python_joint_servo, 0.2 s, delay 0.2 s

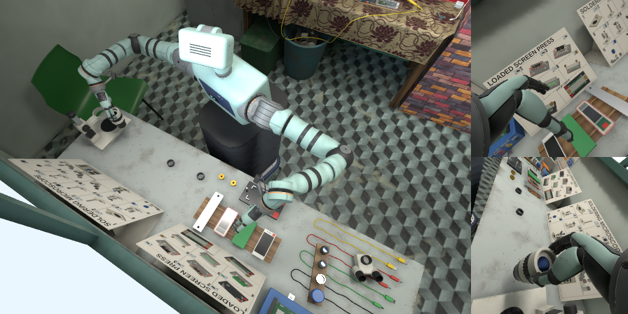R joints 34 83 -5 104 136 -90 -15, 481 -344 190, 5 -1 -100, 41 91 1, 51, tips 17 6 105, 18 70 105, 3 70 107. L joints -28 80 56 119 117 -76 49, 404 435 229, 5 -31 -95, -100 -10 -2, 81, tips 13 10 103, 18 -89 104, 3 -90 105. Torso joints 170. Base. Camera 558 625 1159, -29 -37 -89, -72 69 -5
right.servo_j([0.598, 1.442, -0.094, 1.811, 2.371, -1.562, -0.262])
right.gripper.move(0.051)
right.move_thumb(0.017, 0.006, 0.105)
right.move_index(0.018, 0.070, 0.105)
right.move_middle(0.003, 0.070, 0.107)
left.servo_j([-0.492, 1.401, 0.979, 2.081, 2.035, -1.324, 0.848])
left.gripper.move(0.081)
left.move_thumb(0.013, 0.010, 0.103)
left.move_index(0.018, -0.089, 0.104)
left.move_middle(0.003, -0.090, 0.105)
torso.move(0.170)
base.move(0.000, 0.000, 0.000)

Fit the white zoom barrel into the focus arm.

right.servo_j([0.655, 1.554, -0.064, 1.645, 2.414, -1.590, -0.120])
right.gripper.move(0.036)
right.move_thumb(0.018, 0.033, 0.102)
right.move_index(0.017, 0.053, 0.103)
right.move_middle(0.004, 0.058, 0.104)
